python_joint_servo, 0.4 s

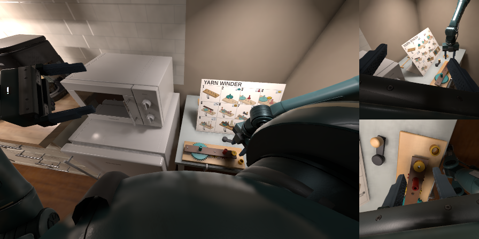R joints 11 108 -57 137 -114 47 147, 208 -390 928, 0 -1 -100, -98 20 0, 49. L joints 35 10 -1 113 97 -89 126, 413 51 1260, -2 -100 -7, -92 4 -38, 110. Torso joints 493. Base. Head -28 49. Camera 99 -36 1418, 59 -31 -75, -46 -89 0
right.servo_j([0.193, 1.876, -0.998, 2.391, -1.996, 0.826, 2.572])
right.gripper.move(0.049)
left.servo_j([0.616, 0.171, -0.021, 1.980, 1.700, -1.554, 2.199])
left.gripper.move(0.110)
torso.move(0.493)
base.move(0.000, 0.000, 0.000)
head.move(-0.480, 0.849)

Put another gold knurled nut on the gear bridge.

right.servo_j([0.197, 1.910, -0.983, 2.408, -1.963, 0.822, 2.489])
